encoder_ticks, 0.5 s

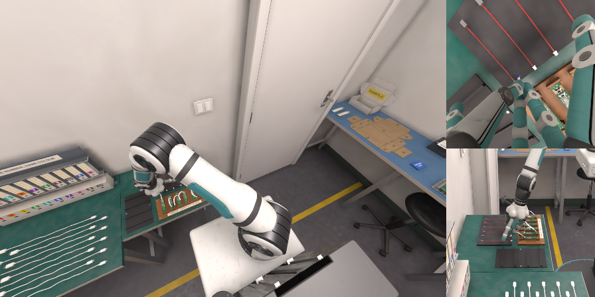R joints -41 53 99 -29 21 -107, 522 343 857, 24 -2 -97, -97 9 -24, 0, tips 0 -4 149, 98 -32 140, 6 4 151, -5 5 151, -98 -32 140. Torso joints 790. Base. Camera 12 159 1731, 58 -26 -77, -40 -92 0
1583,2647,3177,1714,2284,829,0,0,-4,149,98,-32,140,6,4,151,-5,5,151,-98,-32,140,790,0,0,2048

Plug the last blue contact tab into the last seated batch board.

1611,2618,3168,1955,2347,562,0,0,4,144,98,-32,140,-1,-2,147,1,-2,147,-98,-32,141,790,0,0,2048
